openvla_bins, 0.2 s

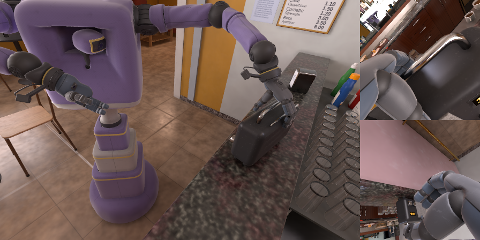R -231 -40 494, 87 33 -37, 28 28 92, 40, tips 17 13 106, 26 68 107, 7 68 107. L 298 -13 583, -2 83 56, -62 -45 64, 83, tips 17 18 101, 26 -90 107, 7 -90 107. Camera 472, 6 -79 -61

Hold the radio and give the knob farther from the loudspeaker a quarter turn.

128 128 128 128 128 128 121 128 128 128 128 128 128 128 128 128 128 128 128 128 128 128 255 129 134 124 128 116 121 128 119 123
